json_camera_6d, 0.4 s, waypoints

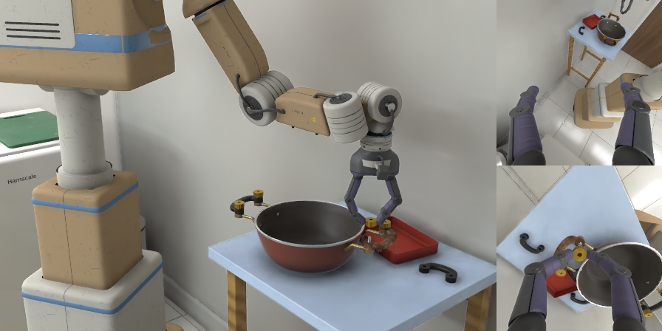R 243 104 1227, 1 94 33, -100 0 5, 17, tips 0 -17 146, 0 17 146. L -355 -289 1727, 68 73 -10, -28 14 -95, 126, tips 0 75 146, 0 -74 147. Base. Camera 1459, -1 -94 -33
{"right": {"position": [0.243, 0.104, 1.227], "rotation": [-0.049, 0.335, -0.941, -0.999, -0.005, 0.050], "gripper": 0.017, "thumb": [0.000, -0.017, 0.146], "index": [0.000, 0.017, 0.146]}, "left": {"position": [-0.355, -0.289, 1.727], "rotation": [0.680, -0.671, -0.296, -0.280, 0.135, -0.950], "gripper": 0.126, "thumb": [0.000, 0.075, 0.146], "index": [0.000, -0.074, 0.147]}, "base": [0.000, 0.000, 0.000]}

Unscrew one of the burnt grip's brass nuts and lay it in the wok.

{"right": {"position": [0.183, 0.095, 1.296], "rotation": [-0.464, 0.303, -0.832, -0.886, -0.146, 0.441], "gripper": 0.002, "thumb": [0.000, 0.000, 0.138], "index": [0.000, -0.007, 0.135]}, "left": {"position": [-0.356, -0.289, 1.727], "rotation": [0.679, -0.671, -0.297, -0.281, 0.136, -0.950], "gripper": 0.126, "thumb": [0.000, 0.075, 0.146], "index": [0.000, -0.074, 0.147]}, "base": [0.000, 0.000, 0.000]}
